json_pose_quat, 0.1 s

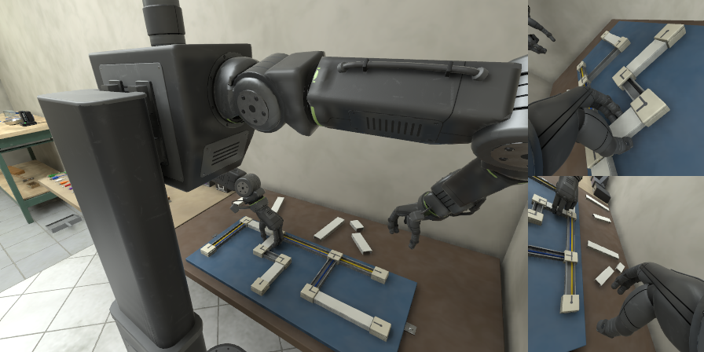R 359 -398 139, 0 0 -100, 64 77 0, 50, tips 13 8 104, 20 71 105, 5 71 106, -8 34 56, -18 33 50. L 290 -32 13, 0 2 -100, 2 100 2, 27, tips 14 -17 105, 21 -57 105, 7 -56 105, -8 -36 47, -18 -36 43. Base. Camera -282 -465 580, 72 56 -42, 60 -80 -5
{"right": {"position": [0.359, -0.398, 0.139], "rotation": [0.001, -0.341, -0.940, 0.000], "gripper": 0.050, "thumb": [0.013, 0.008, 0.104], "index": [0.020, 0.071, 0.105], "middle": [0.005, 0.071, 0.106], "ring": [-0.008, 0.034, 0.056], "little": [-0.018, 0.033, 0.050]}, "left": {"position": [0.290, -0.032, 0.013], "rotation": [0.001, -0.008, -1.000, -0.009], "gripper": 0.027, "thumb": [0.014, -0.017, 0.105], "index": [0.021, -0.057, 0.105], "middle": [0.007, -0.056, 0.105], "ring": [-0.008, -0.036, 0.047], "little": [-0.018, -0.036, 0.043]}, "base": [0.000, 0.000, 0.000]}

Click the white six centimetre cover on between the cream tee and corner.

{"right": {"position": [0.359, -0.397, 0.139], "rotation": [0.000, -0.341, -0.940, 0.000], "middle": [0.005, 0.072, 0.106]}, "left": {"position": [0.289, -0.030, 0.018], "rotation": [0.000, -0.008, -1.000, -0.010], "gripper": 0.030, "thumb": [0.014, -0.015, 0.105], "index": [0.021, -0.059, 0.105], "middle": [0.007, -0.057, 0.105], "ring": [-0.008, -0.037, 0.047], "little": [-0.018, -0.036, 0.042]}}
